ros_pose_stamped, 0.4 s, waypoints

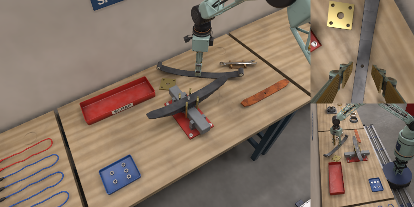R 960 -57 58, 0 0 -100, 76 -65 0, 62. Base. Camera 224 539 960, 57 -23 -79, -48 -87 -9
pose: {position: {x: 0.9598, y: -0.0571, z: 0.0581}, orientation: {x: 0.908, y: 0.419, z: 0.000, w: 0.000}}
gripper: {position: 0.0616}
base: {forward: 0.0000, left: 0.0000, turn_left: 0.000}

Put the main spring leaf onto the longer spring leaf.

pose: {position: {x: 0.9597, y: -0.0575, z: 0.0260}, orientation: {x: 0.909, y: 0.417, z: 0.000, w: 0.003}}
base: {forward: -0.0001, left: 0.0000, turn_left: 0.000}
